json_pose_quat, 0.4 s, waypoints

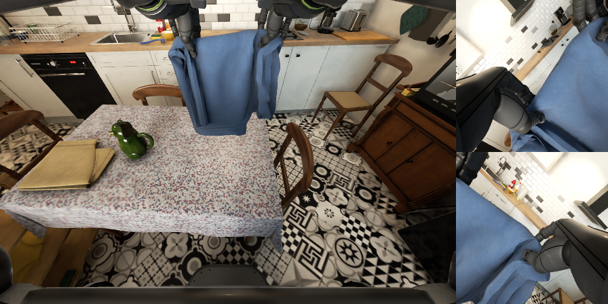R 515 -83 437, 38 7 -92, 90 18 39, 0, tips 20 45 100, 17 62 105, 2 45 108, -11 44 102, -23 45 92. L 516 65 437, 38 -7 -92, -90 18 -39, 4, tips 13 -24 104, 18 -40 105, 3 -40 106, -11 -40 103, -23 -40 92. Base. Head 0 49. Camera 132 -4 532, 66 0 -75, 0 -100 0
{"right": {"position": [0.515, -0.083, 0.437], "rotation": [0.127, 0.621, 0.758, 0.153], "gripper": 0.000, "thumb": [0.020, 0.045, 0.100], "index": [0.017, 0.062, 0.105], "middle": [0.002, 0.045, 0.108], "ring": [-0.011, 0.044, 0.102], "little": [-0.023, 0.045, 0.092]}, "left": {"position": [0.516, 0.065, 0.437], "rotation": [0.127, -0.621, 0.759, -0.152], "gripper": 0.004, "thumb": [0.013, -0.024, 0.104], "index": [0.018, -0.040, 0.105], "middle": [0.003, -0.040, 0.106], "ring": [-0.011, -0.040, 0.103], "little": [-0.023, -0.040, 0.092]}, "base": [0.000, 0.000, 0.000], "head": [0.000, 0.849]}

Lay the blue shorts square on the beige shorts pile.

{"right": {"position": [0.515, -0.082, 0.438], "rotation": [0.127, 0.625, 0.755, 0.153], "thumb": [0.019, 0.068, 0.082], "index": [0.017, 0.049, 0.102], "middle": [0.005, 0.027, 0.098], "little": [-0.023, 0.046, 0.092]}, "left": {"position": [0.516, 0.067, 0.437], "rotation": [0.126, -0.620, 0.759, -0.153], "gripper": 0.000, "thumb": [0.018, -0.061, 0.084], "index": [0.015, -0.017, 0.091], "middle": [0.005, -0.028, 0.098], "ring": [-0.010, -0.038, 0.103]}, "base": [-0.002, 0.081, 0.044]}
